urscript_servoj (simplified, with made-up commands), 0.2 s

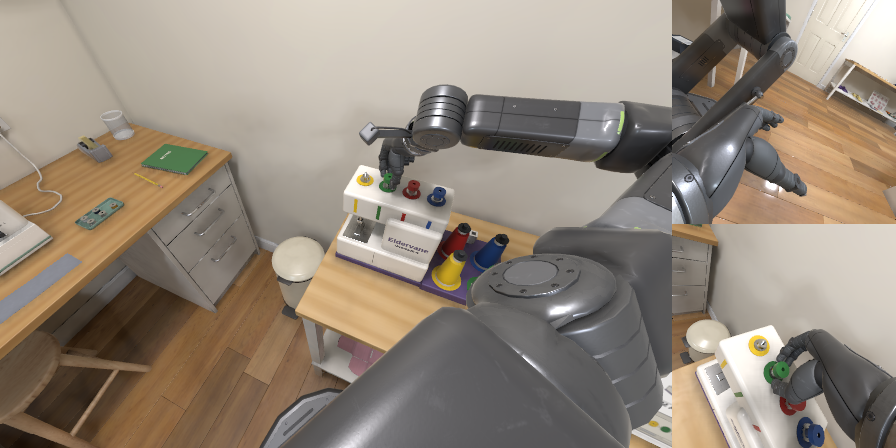R joints 45 98 -45 129 60 -71 69, 361 -439 1024, -1 -1 -100, 88 -48 -1, 28, tips 16 26 124, 24 69 125, 7 69 125, -10 43 56, -22 41 51. L joints -2 18 -26 32 41 -94 -107, -83 334 539, -77 44 -47, 51 86 -3, 96, tips 15 12 123, 21 -106 124, 4 -106 125, -13 -107 122, -28 -104 102. Torso joints 330. Base. Head -37 49. Camera 59 -49 1418, 51 -40 -76, -61 -80 1
right: servoj([0.7801, 1.7094, -0.7893, 2.2549, 1.0391, -1.2318, 1.2061])
right: rq_move(182)
right: set_thumb([0.016, 0.026, 0.124])
right: set_index([0.024, 0.069, 0.125])
right: set_middle([0.007, 0.069, 0.125])
right: set_ring([-0.010, 0.043, 0.056])
right: set_little([-0.022, 0.041, 0.051])
left: servoj([-0.0393, 0.3087, -0.4608, 0.5524, 0.7151, -1.6399, -1.8597])
left: rq_move(0)
left: set_thumb([0.015, 0.012, 0.123])
left: set_index([0.021, -0.106, 0.124])
left: set_middle([0.004, -0.106, 0.125])
left: set_ring([-0.013, -0.107, 0.122])
left: set_little([-0.028, -0.104, 0.102])
set_torso([0.330])
set_base([0.000, 0.000, 0.0000])
set_head([-0.6499, 0.8508])

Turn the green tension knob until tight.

right: servoj([0.8022, 1.8255, -0.8802, 2.1753, 1.2959, -0.8619, 0.6526])
right: rq_move(167)
right: set_thumb([0.015, 0.023, 0.124])
right: set_index([0.023, 0.070, 0.125])
right: set_middle([0.007, 0.071, 0.125])
right: set_ring([-0.010, 0.041, 0.062])
right: set_little([-0.022, 0.040, 0.056])
left: servoj([-0.0366, 0.3077, -0.4614, 0.5484, 0.7147, -1.6396, -1.8608])
set_base([0.000, 0.000, 0.0004])
